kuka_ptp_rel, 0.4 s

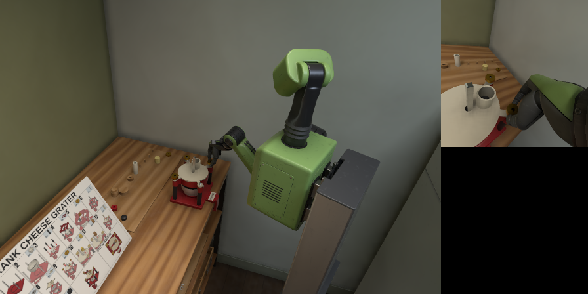R joints 7 15 130 -101 43, 471 -235 1007, 11 16 -98, 81 -59 0, 13, tips 15 27 124, 15 65 125, 6 45 63, -10 44 55. Torso joints 794. Base. Camera -173 699 1849, 45 -70 -56, -81 -59 9

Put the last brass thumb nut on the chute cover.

PTP_REL {A1 -0.51, A2 -0.05, A3 -0.57, A4 0.95, A5 -0.25}
GRIP(0.0)
